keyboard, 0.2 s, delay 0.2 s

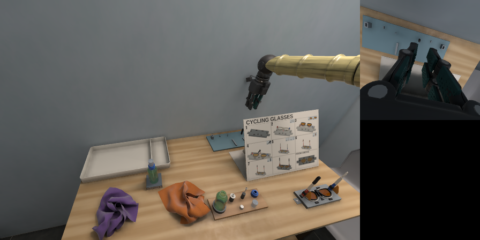R 406 439 752, -2 100 9, 98 0 20, 20. Base. Camera 678, 0 59 81, 100 0 0

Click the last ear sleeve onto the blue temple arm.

> a3 f45 w7
